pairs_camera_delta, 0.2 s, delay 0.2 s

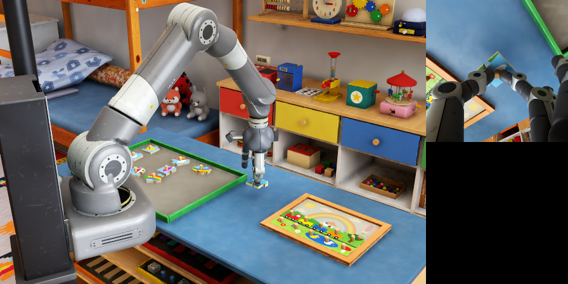R 143 108 1679, 1 92 39, -5 -39 92, 6, tips 0 -16 175, 30 95 176, 0 13 177, -30 94 176. Base. Camera 845, -2 -92 -39

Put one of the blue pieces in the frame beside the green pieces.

position x=+95 y=+25 z=-59 rotation rx=+0.4 ry=+0.5 rz=+0.0 grip=-6 thumb thumb_x=+0 thumb_y=+9 thumb_z=-4 index index_x=+0 index_y=+0 index_z=+0 middle middle_x=+0 middle_y=-15 middle_z=-7 ring ring_x=+0 ring_y=+0 ring_z=+0 | base forward=+0 left=+0 turn_left=+0.0
